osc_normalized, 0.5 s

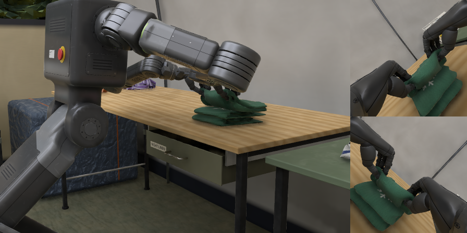R 463 -149 886, 54 21 -81, 76 30 58, 5, tips 15 40 123, 21 61 127, 3 58 126, -13 51 122, -27 51 109. L 464 -28 887, 54 -21 -82, -76 31 -58, 2, tips 17 -36 124, 22 -54 127, 4 -52 127, -12 -44 120, -27 -49 109. Base. Camera -448 -1191 1062, 55 82 -18, 83 -55 0

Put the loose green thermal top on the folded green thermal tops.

[-0.095, 0.002, -0.101, 0.017, -0.033, 0.004, 1.00, 0.000, 0.000, 0.000, 0.000, 0.000, 0.000, 0.000, 0.000, 0.000, 0.000, 0.000, 0.000, 0.000, 0.000, 0.000, -0.094, 0.004, -0.105, -0.027, -0.045, 0.000, 1.00, 0.000, 0.000, 0.000, 0.000, 0.000, 0.000, 0.000, 0.000, 0.000, 0.000, 0.000, 0.000, 0.000, 0.000, 0.000, 0.000, 0.000, 0.000]
